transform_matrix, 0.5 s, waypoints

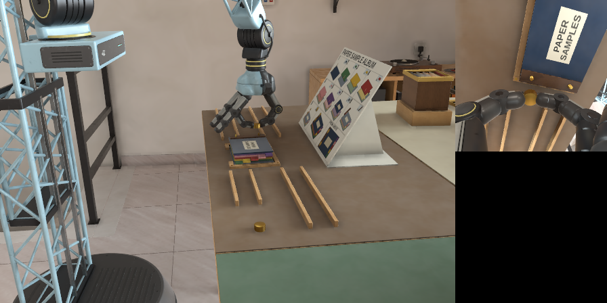R 609 -27 59, -1 0 -100, -97 -25 1, 14, tips 0 -21 157, 30 127 155, 0 17 159, -30 127 155. Camera 526 -1330 448, -1 94 -34, 100 -1 -3
matrix: 0.254 -0.967 -0.006 0.609 -0.967 -0.254 0.000 -0.027 -0.002 0.005 -1.000 0.059; gripper: 0.014; thumb: 0.000 -0.021 0.157; index: 0.030 0.127 0.155; middle: 0.000 0.017 0.159; ring: -0.030 0.127 0.155

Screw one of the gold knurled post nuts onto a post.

matrix: 0.254 -0.967 -0.006 0.613 -0.967 -0.254 0.002 -0.049 -0.003 0.005 -1.000 0.042; gripper: 0.000; thumb: 0.000 -0.005 0.149; middle: 0.000 -0.009 0.143
